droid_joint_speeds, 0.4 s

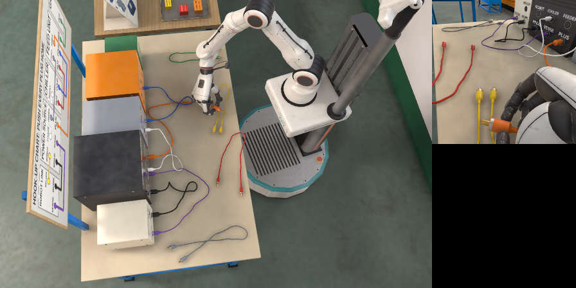R joints 40 40 115 -108 -69 91, 438 -102 29, -30 41 -86, 80 60 0, 3, tips 24 48 154, 27 83 156, 9 62 94, -14 58 84, -30 58 76. Torso joints 584. Base. Camera 763 695 1683, -15 -35 -93, -94 33 3

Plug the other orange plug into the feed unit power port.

[0.00, -0.03, 0.00, -0.01, -0.02, 0.03, 1.00, 0.000, 0.000, 0.000, 0.000, 0.000, 0.000, 0.000, 0.005, -0.007, 0.000, 0.003, -0.006, -0.001, 0.003, -0.006, 0.000, 0.000, 0.000, 0.000]
